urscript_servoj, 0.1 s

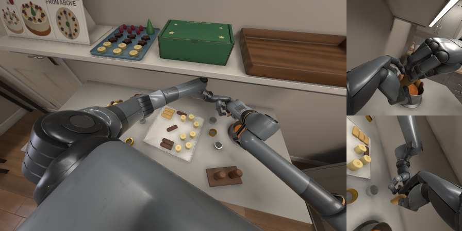R joints 32 51 -58 119 10 -46 24, 567 -52 165, 49 -7 -87, 55 80 24, 8, tips 17 34 124, 25 58 125, 6 59 125, -13 40 64. L joints 44 25 -40 62 124 -56 -25, 587 -51 133, -47 -75 -47, -74 62 -25, 19, tips 17 -21 108, 26 -71 109, 6 -43 75, -13 -40 66. Torso joints 737. Base. Head 30 56. Camera 112 36 659, 48 28 -83, 50 -87 0
servoj([0.5563, 0.8939, -1.0180, 2.0796, 0.1661, -0.7987, 0.4223]) # right
rq_move(233) # right
set_thumb([0.017, 0.034, 0.124]) # right
set_index([0.025, 0.058, 0.125]) # right
set_middle([0.006, 0.059, 0.125]) # right
set_ring([-0.013, 0.040, 0.064]) # right
servoj([0.7677, 0.4431, -0.6979, 1.0878, 2.1567, -0.9758, -0.4405]) # left
rq_move(204) # left
set_thumb([0.017, -0.021, 0.108]) # left
set_index([0.026, -0.071, 0.109]) # left
set_middle([0.006, -0.043, 0.075]) # left
set_ring([-0.013, -0.040, 0.066]) # left
set_torso([0.737])
set_base([0.000, 0.000, 0.0000])
set_head([0.5248, 0.9761])

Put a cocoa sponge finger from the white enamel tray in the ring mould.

servoj([0.5363, 0.9183, -0.9932, 2.1313, 0.1902, -0.8893, 0.4699]) # right
rq_move(255) # right
set_thumb([0.017, 0.038, 0.123]) # right
set_index([0.024, 0.056, 0.124]) # right
set_middle([0.006, 0.059, 0.124]) # right
servoj([0.7851, 0.4630, -0.6894, 1.0617, 2.1505, -1.0407, -0.4583]) # left
set_thumb([0.017, -0.022, 0.108]) # left
set_base([0.000, 0.000, -0.0002])
